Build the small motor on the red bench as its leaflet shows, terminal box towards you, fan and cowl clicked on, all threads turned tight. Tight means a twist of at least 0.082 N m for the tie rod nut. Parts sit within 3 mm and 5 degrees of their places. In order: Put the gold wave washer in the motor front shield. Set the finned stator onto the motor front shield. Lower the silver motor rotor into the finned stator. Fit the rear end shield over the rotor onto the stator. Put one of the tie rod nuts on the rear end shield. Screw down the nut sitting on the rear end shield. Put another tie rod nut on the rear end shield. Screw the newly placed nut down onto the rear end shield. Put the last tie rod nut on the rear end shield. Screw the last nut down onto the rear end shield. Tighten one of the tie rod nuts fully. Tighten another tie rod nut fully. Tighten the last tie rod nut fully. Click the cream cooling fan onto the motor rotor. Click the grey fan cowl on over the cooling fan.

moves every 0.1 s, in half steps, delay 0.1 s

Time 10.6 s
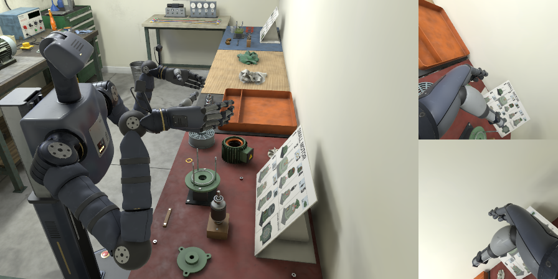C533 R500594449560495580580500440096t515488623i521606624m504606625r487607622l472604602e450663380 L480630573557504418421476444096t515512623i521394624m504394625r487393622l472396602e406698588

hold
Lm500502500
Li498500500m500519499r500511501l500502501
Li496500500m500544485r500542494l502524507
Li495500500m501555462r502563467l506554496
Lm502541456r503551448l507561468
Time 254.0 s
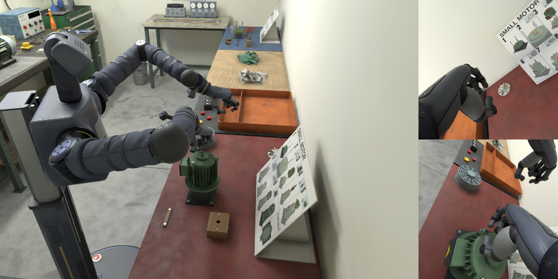C533 R487675507500600500544500590010t518529606i518565608m506544574r490540566l478539560e475603408 L519657549536593502408535515010t517471606i518435608m506457574r490460566l478461560e423609609

R500508500
hold
hold
R500500500
hold
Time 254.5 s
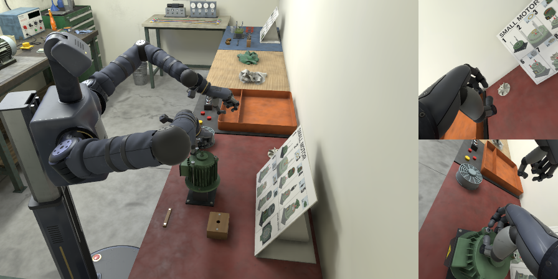C533 R487677507500600500544500590010t518529606i518565608m506544574r490540566l478539560e476604408 L519657549536593502408535515010t517471606i518435608m506457574r490460566l478461560e423609609

L500498498
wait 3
R498498502500498500500t500505500i501494499e497490504
R497498506500496500500e499492506
hold
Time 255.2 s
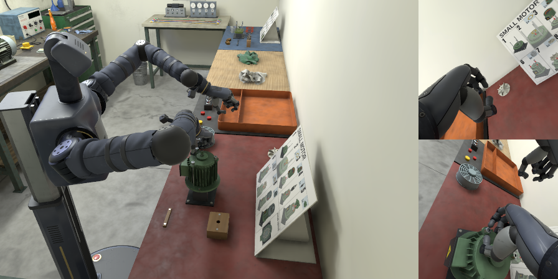C533 R487677507500600500544500590009t518530606i518563608m506544574r490540566l478539560e476603409 L519657548536593502408535515010t517471606i518435608m506457574r490460566l478461560e423609609

Ri500495500
R500500500500510500500
R500500498500520500500t500498500i499500500
R500500498500528500500t501510494i502490493m500500499r500501499l501501499
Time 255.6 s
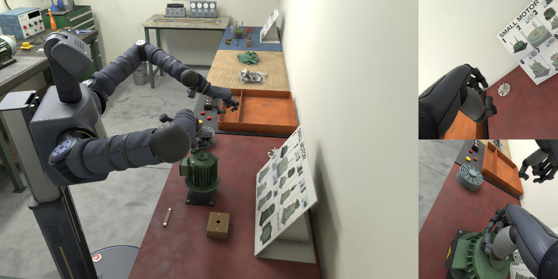C533 R486677508500600500545500589002t518533606i518558608m507544574r490540566l478539560e476603409 L519657548536593502408535515010t517471606i518435608m506457574r490460566l478461560e423609609

R498500498500532500500t503522486i505480485m500500497r500500497l501500497
R498498498500534500500t504528480i507474478l501500497
R498498498500536500500i507474477m500500497r500500497l501500497
R500500498500538500500t506529478i508471475m500500497r500500497l501500497e503490527
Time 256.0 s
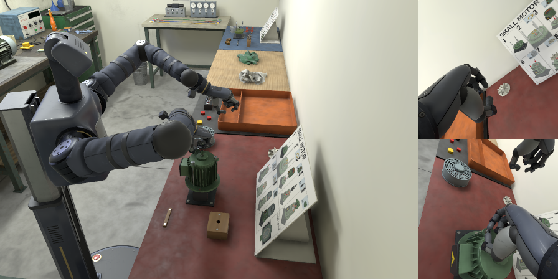C533 R486677508500600500564500577001t517535606i518558608m507544572r490540564l479539557e476602412 L519657549536593502408535515010t517471606i518435608m506457574r490460566l478461560e423609609

R500500498500536500500m500500497r500500497
R500500498500532500500m500500497r500500497l500500498
R500500498498528500500
R500502500498522500500m500500497r500501497l500501498
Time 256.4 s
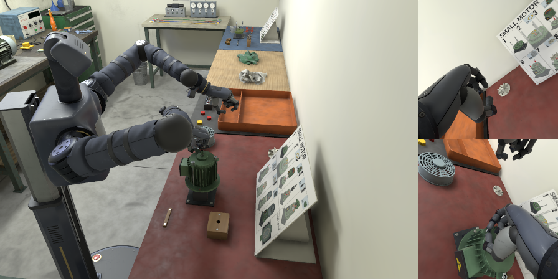C533 R486676508500600501581500558001t515536606i518559608m507544568r491540560l480539554e477600417 L519657549536593502408535515010t517471606i518435608m506457574r490460566l478461560e423608609

R500502500500516500500
R500502500500510500500m500500497
Rr499501499l500501499
hold
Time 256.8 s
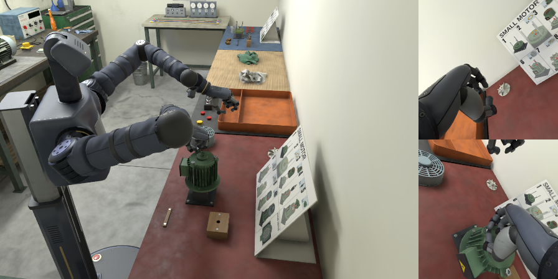C533 R486676508500600500588499548000t515536606i518559608m507544564r491541557l479540552e477600420 L519657548536593502408535515010t517471606i518435608m506457574r490460566l478461560e423608609

Rm500501499r499501499
Rt507523484i506476482r500501499
Rt502508495i502490495r501500500
Rt500499500i500501500m500499501r500499500
Rt500498500i500502500
Rt500497500i499504500
Rt500496500i499505500
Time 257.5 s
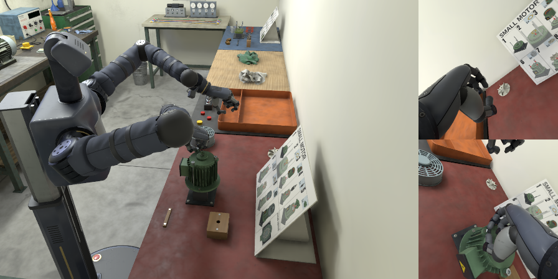C533 R486677508500600500588500547003t514534606i518560608m507544564r490541557l479541552e477600421 L519657548536593502408535515010t517471606i518435608m506457574r490460566l478461560e423608609

R500500500t502494501i499505499m500500504r500500502l500499504
Rt503497500i500503499m500500506r500501505l500499503
Ri500501500m500499507r500500505l500499506
Rm500500506
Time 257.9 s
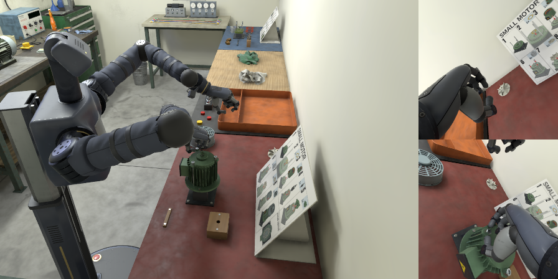C533 R486677508500600500588500548011t516529607i517565608m507544568r490541559l478540554e477600421 L519657549536593502408535515010t517471606i518435608m506457574r490460566l478461560e423608609

Rr500500502l501499504
R500498500i500499500r500500502l500500502
R500496500m500500501r500500502
R500482500r500500502l500500501
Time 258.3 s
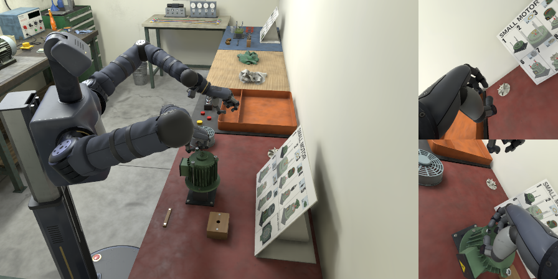C533 R486677508500600500588500548010t517529606i518565608m507544573r490541564l478539559e477600420 L519657549536593502408535515010t517471606i518435608m506457574r490460566l478461560e423608609

R498466500r500500502e487476493
R498454500e483470491
R498452500e486474489 L498500500
R500458500e487480491
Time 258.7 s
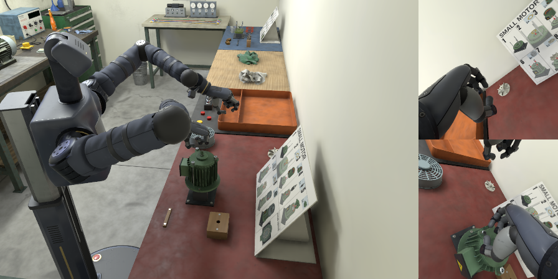C533 R486670508500600500588500548010t517529606i518564608m507543574r490541566l478539560e475596419 L519657548536593501408535515010t517471606i518435608m506457574r490460566l478461560e423609609

R502470500
R502484500
R500494500
hold
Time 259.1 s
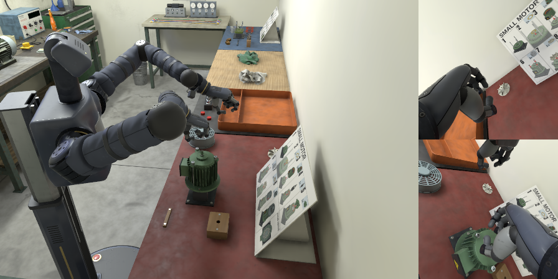C533 R486664508500600500588500548010t517529606i518564608m507543574r490541566l478539560e473593418 L519657548536593502408535515010t517471606i518435608m506457574r490460566l478461560e423609609

hold
B504500500
B517500500
B532500501
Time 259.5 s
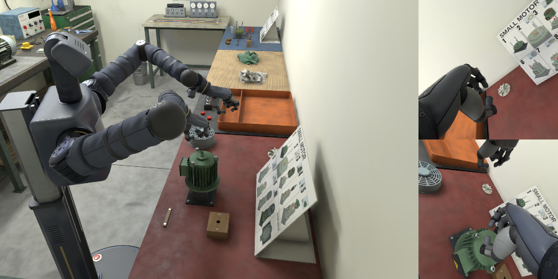C533 R487663508501600500588499548010t517529606i518564608m507543574r490541566l478539560e473593418 L520657549536593502408536515010t517471606i518435608m506457574r490460566l478461560e424609609

B542500501
B542500501
B533500501
B517500501
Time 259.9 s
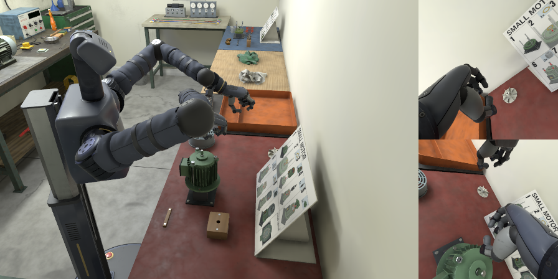C533 R505664512500600500588500548010t517529606i518564608m507543574r490541566l478539560e489593421 L538658553535593501407535515010t517471606i518435608m506457574r490460566l478461560e439609613

hold
hold
hold
hold
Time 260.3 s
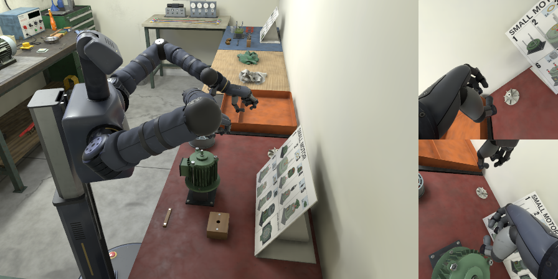C533 R505663512501600500588499548010t517529606i518564608m507543574r490541566l478539560e493592422 L538656553536593502408536515010t517471606i518435608m506457574r490460566l478461560e442609614

hold
hold
hold
hold
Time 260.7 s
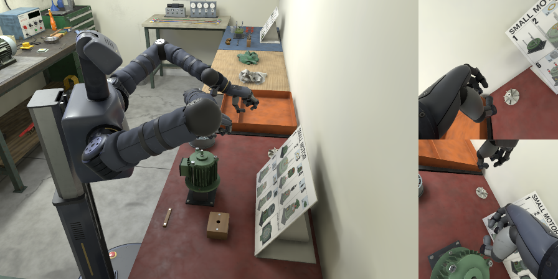C533 R507664512500600500588500548010t517529606i518564608m507543574r490541566l478539560e493593422 L540658553535593502407535515010t517471606i518435608m506457574r490460566l478461560e443609614

hold
hold
Lt500501503i500498504m500500502
Lt501510512i499487513m499497518
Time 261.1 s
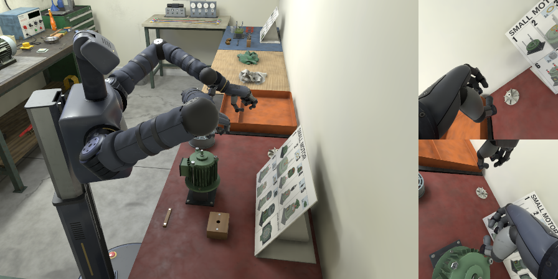C533 R506664512500600500588500548010t517529606i518564608m507543574r490541566l478539560e493593422 L539657553536593502408535515010t517471606i518435608m506457574r490460566l478461560e443609614

Lt500525518i501473517m498483539
Lt499535513i503466511m499452546
Lt498531505i505477504m501441532
Lt498518499i505490500m502459511
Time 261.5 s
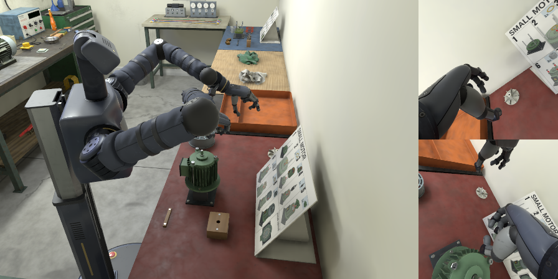C533 R506664512500600500588500548010t517529606i518564608m507543574r490541566l478539560e493593422 L539657553536593502408535515071t517500624i519402625m504427621r490460566l478461560e443609614

Li504495499m502478500
L500500500
hold
Lm500499500
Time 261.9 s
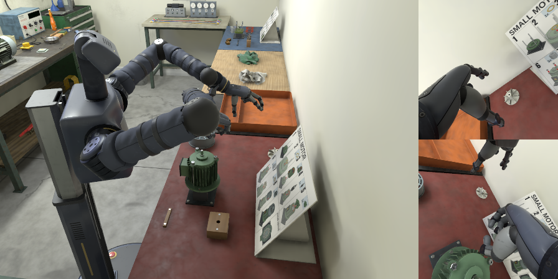C533 R506664512500600500588500548010t517529606i518564608m507543574r490541566l478539560e493593422 L539657553536593502408535515096t515512623i524394624m507394625r490460566l478461560e443609614

hold
R506500491 L508510501t500486501i500508501m500509500
R517496475498496498500 L520526502500498500500t500482501i500512501m500513500
R529494453499492496500 L534544502498494500500t500484501i500513500m500513500
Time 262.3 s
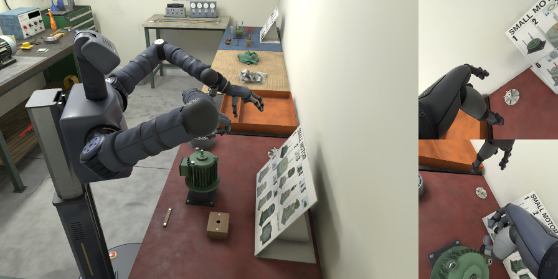C533 R507664511501600500588500548010t517529606i518564608m507543574r490541566l478539560e493593422 L540659553536593502408535515091t515505624i524399625m507399625r490460566l478461560e443609613

R541492436500488492500 L548558503496492499500t500486500i500511500m500512500
R547492425498480487500e474518412 L556570505496488499500t500486500i500512500m500512500
R550490420495472481500e465522404 L560576507494482499500t500487500i500513500m500512500
R550488418496468477500e459534396 L560578507492480499500t500489500i500512500m500512500
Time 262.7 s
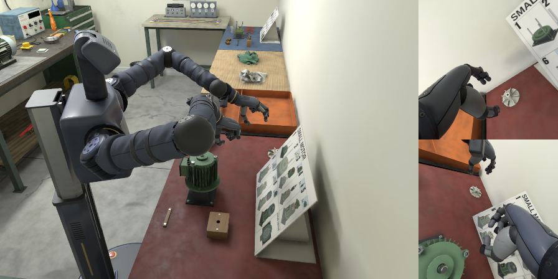C533 R516662497508600499581494558010t517529606i518564608m507543574r490541566l478539560e490596406 L551672554536593502407536507056t515486624i524415625m507415625r490460566l478461560e451616610

R548488418499464475500e451544395 L560578507492480499500i500512500m500512500
R551490416501464476500e443548402 L558574507494482497500t500499500i500505500m500505500
R551490416502468478500e441548413 L552566506496488497500t500499500i500505500m500505500
R547490423501474482500e446540431 L544554506496492497500t500496499l500500499
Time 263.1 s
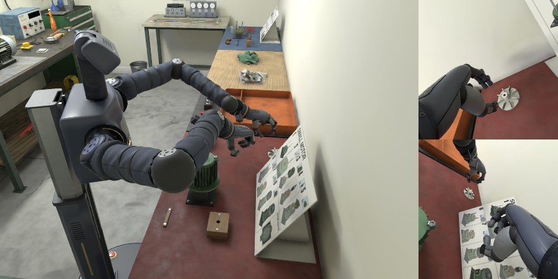C533 R528659479526597503561481577010t517529606i518564608m507543574r490541566l478539560e479605385 L563688556536593502407536492037t515479624i524427625m507426625r490460566l478461560e461628602

R541490433500482488500 L533540506t502477494i499512498m499511497r500499498l501499498
R532492447500488492500 L520526504t500495499i500503499m500503499r500499500l501500500
R526494462 L508510501500498500500t501480494i499511497m499511496r500500498l500499499
R515498476500496498500 Lt499512503i501494501m500495502r500500501l500500501
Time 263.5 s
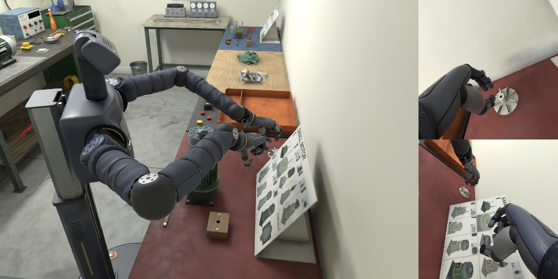C533 R536657466534594507550476583010t517529606i518564608m507543574r490541566l478539560e470612373 L569696557537593502408537489017t516466622i523435624m506434623r490459565l479461559e465635597

R506498489 Lm500495502
Lt499515504
hold
hold
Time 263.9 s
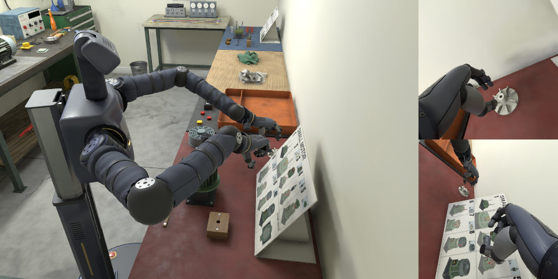C533 R538657464534594508549475584010t517529606i518564608m507543574r490541566l478539560e468614372 L569696557537593502408537489031t515475624i524430625m506430625r490459566l479461560e466635597

hold
L518506503500500510500
L534512504500500522500
L538518503498500532500
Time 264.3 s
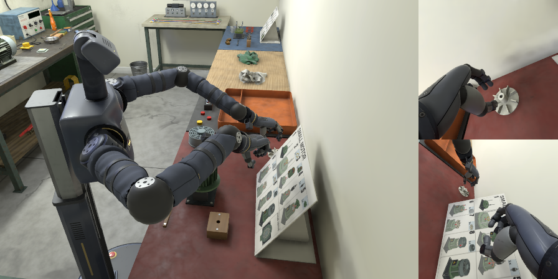C533 R538657464534594508549475584010t517529606i518564608m507543574r490541566l478539560e468614372 L572697557532595502406532489032t515477625i524430625m506430625r490459566l479461560e467634595

L532526502498500540500e538508430
L524534501497500538500
L513544498498500532500
L504542501499500518500
